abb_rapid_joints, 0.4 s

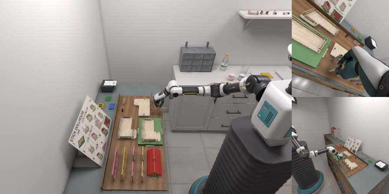R joints 8 47 80 41 -55 8, 466 -558 104, 0 0 -100, 97 -24 0, 1, tips 15 34 124, 16 57 126, 6 44 71, -10 40 63, -21 40 57. Torso joints 457. Base. Camera 761 529 1119, -13 -76 -63, -99 17 0
MoveAbsJ [7.8,47.1,80.4,41.2,-54.7,8.4], vmax, fine, tool0;
g_MoveTo 1.3;
Set_thumb [14.9,33.8,124.3];
Set_index [15.9,56.6,125.7];
Set_middle [6.2,43.6,70.7];
Set_ring [-9.6,40.3,62.6];
Set_little [-20.9,39.5,56.8];
Set_torso [457.4];
Set_base [0.0,0.0,0.0];

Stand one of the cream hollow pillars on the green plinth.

MoveAbsJ [14.6,39.5,86.9,31.1,-66.2,12.5], vmax, fine, tool0;
g_MoveTo 0.0;
Set_thumb [15.2,41.6,122.3];
Set_index [17.0,49.2,123.5];
Set_middle [6.3,43.7,65.8];
Set_ring [-9.6,41.3,57.8];
Set_little [-20.9,40.1,53.4];
Set_base [-0.1,0.2,0.0];
